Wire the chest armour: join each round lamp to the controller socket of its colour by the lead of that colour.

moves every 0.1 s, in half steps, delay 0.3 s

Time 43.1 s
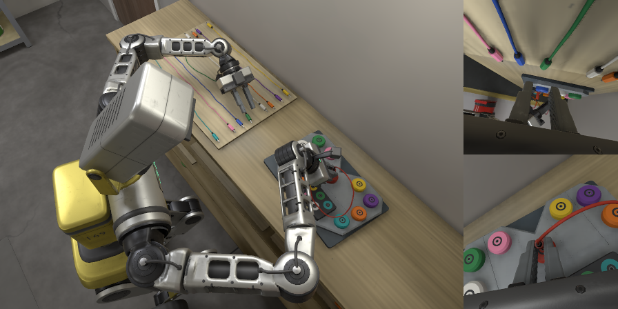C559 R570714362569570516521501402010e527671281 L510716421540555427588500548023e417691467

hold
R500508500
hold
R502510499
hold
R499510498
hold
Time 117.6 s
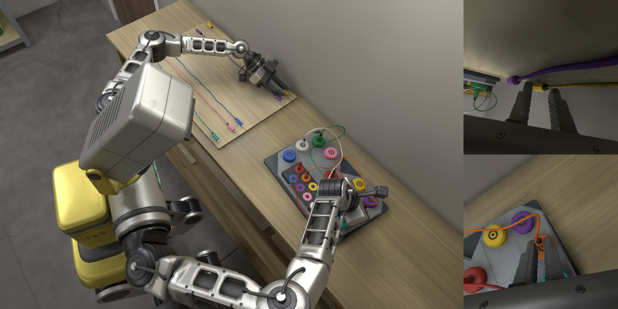C559 R584713333558581513522500403010e519654264 L545725449575552459548500588023e433686466

R499542498
R498550499
R500536500
R500538500
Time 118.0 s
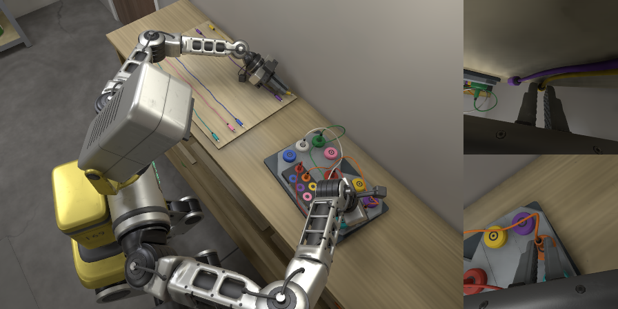C559 R584715333559580513522500402011e519655264 L545725449575552459548500588011e432686466

hold
hold
hold
hold
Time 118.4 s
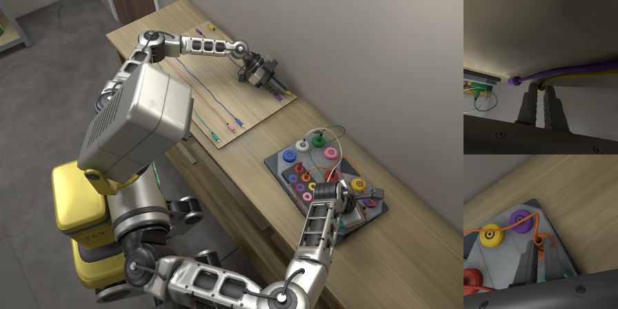C559 R584716333561578513522500402010e519656264 L545725449575552459548500588011e432686466

L506506500
hold
hold
R500542500
R498548501
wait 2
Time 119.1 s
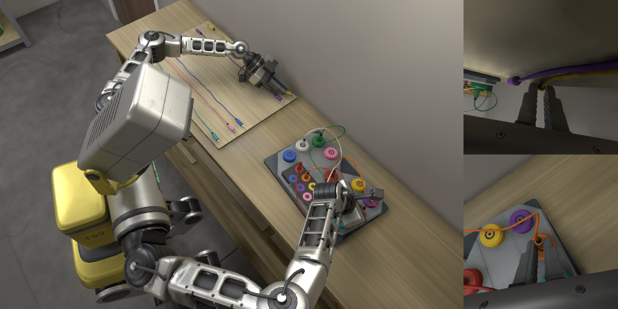C559 R584716333561578513522500402010e519656264 L545725449575552459548500588011e433686466

hold
hold
R500516500
R500502500
R501498502
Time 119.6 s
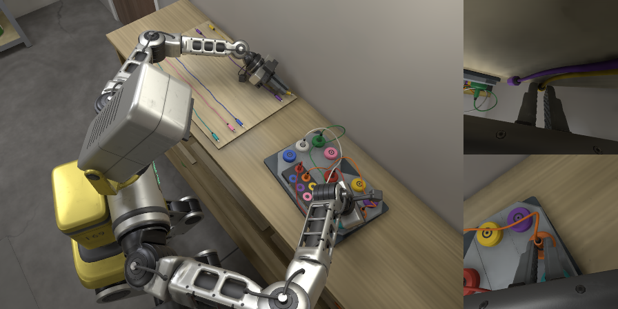C559 R584717333560579513522500402010e520656264 L545725449575552459548500588011e433686466

hold
hold
R501498502500500500510
R500498500500500500509
